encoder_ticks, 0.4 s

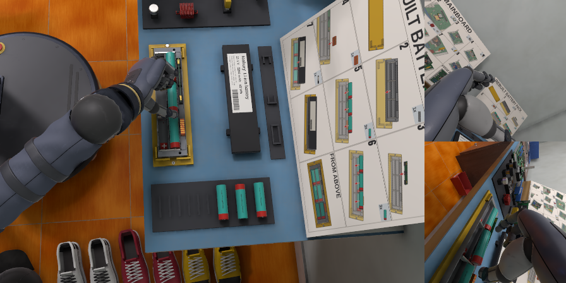R joints 26 59 -28 116 81 -53 -72, 519 -222 49, 62 3 -78, -5 100 0, 46, tips 15 5 124, 14 89 125, 6 43 70, -10 41 61, -22 40 54. L joints 49 42 -40 140 12 -63 145, 502 58 348, 46 -89 7, -89 -45 3, 96, tips 15 12 123, 21 -106 124, 4 -106 125, -13 -107 122, -28 -104 102. Torso joints 603. Base. Camera 538 -544 808, 7 28 -96, 100 -3 7
2342,2721,1725,3369,2966,1442,1228,46,15,5,124,14,89,125,6,43,70,-10,41,61,-22,40,54,2606,2521,1597,3645,2190,1334,3696,96,15,12,123,21,-106,124,4,-106,125,-13,-107,122,-28,-104,102,603,0,0,2048

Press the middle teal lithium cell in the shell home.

2390,2703,1707,3340,2990,1374,1252,29,15,17,124,14,78,125,6,44,74,-10,40,67,-21,39,59,2605,2521,1597,3645,2190,1334,3696,96,15,12,123,21,-106,124,4,-106,125,-13,-107,122,-28,-104,102,603,0,0,2048
